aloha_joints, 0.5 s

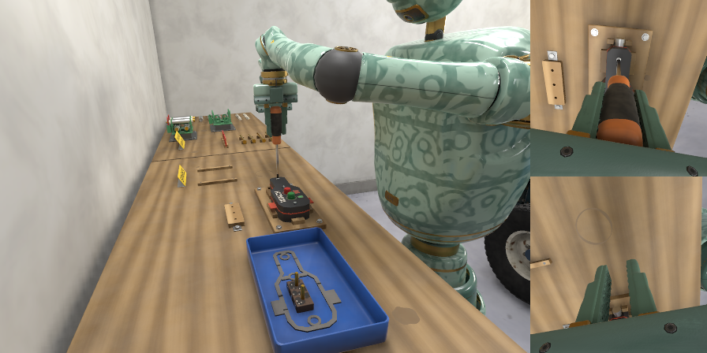R joints 122 72 -103 126 137 -113 -1, 395 -318 148, -1 1 -100, -100 -1 1, 18. L joints 107 -14 -78 70 139 -129 34, 433 -136 197, 0 1 -100, -99 13 0, 29. Torso joints 272. Base. Camera 619 662 375, -17 -92 -35, -98 20 -5
[1.875, -0.240, -1.361, 1.223, 2.426, -2.248, 0.586, 0.26, 2.126, 1.263, -1.798, 2.195, 2.392, -1.970, -0.010, 0.17, 0.272, 0.000, 0.000, 0.000]

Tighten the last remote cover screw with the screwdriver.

[1.780, -0.254, -1.256, 1.242, 2.409, -2.403, -0.489, 0.00, 2.129, 1.263, -1.798, 2.193, 2.395, -1.972, -0.010, 0.17, 0.271, 0.000, 0.000, 0.000]
